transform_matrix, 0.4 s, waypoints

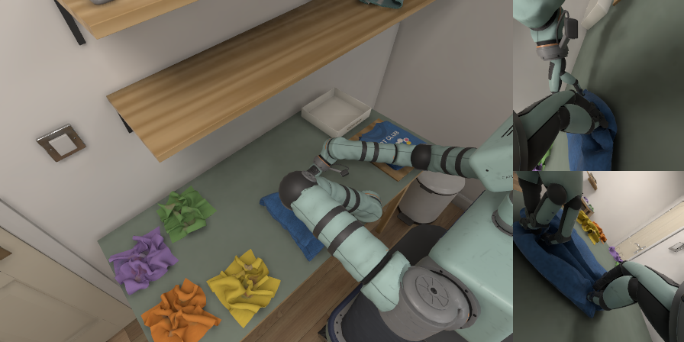R 540 36 805, 11 27 -96, 4 96 28, 0, tips 17 36 104, 17 49 106, 3 47 103. L 405 38 805, 5 27 -96, -98 22 1, 0, tips 11 -49 100, 17 -37 101, 3 -57 105. Base. Camera 127 509 1720, 52 -35 -78, -63 -78 -7
right matrix: -0.993 0.041 0.114 0.540 0.071 0.960 0.270 0.036 -0.099 0.276 -0.956 0.805; gripper: 0.000; thumb: 0.017 0.036 0.104; index: 0.017 0.049 0.106; middle: 0.003 0.047 0.103
left matrix: -0.209 -0.976 0.054 0.405 -0.938 0.216 0.270 0.038 -0.275 0.006 -0.961 0.805; gripper: 0.000; thumb: 0.011 -0.049 0.100; index: 0.017 -0.037 0.101; middle: 0.003 -0.057 0.105
base: 0.000 0.000 0.000

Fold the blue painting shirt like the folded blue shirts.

right matrix: -0.992 0.041 0.118 0.541 0.071 0.960 0.271 0.039 -0.102 0.277 -0.955 0.811; thumb: 0.018 0.067 0.085; index: 0.016 0.023 0.093; middle: 0.004 0.040 0.099
left matrix: -0.209 -0.976 0.054 0.406 -0.939 0.216 0.267 0.039 -0.272 0.005 -0.962 0.811; thumb: 0.017 -0.070 0.085; index: 0.016 -0.027 0.095; middle: 0.004 -0.045 0.101
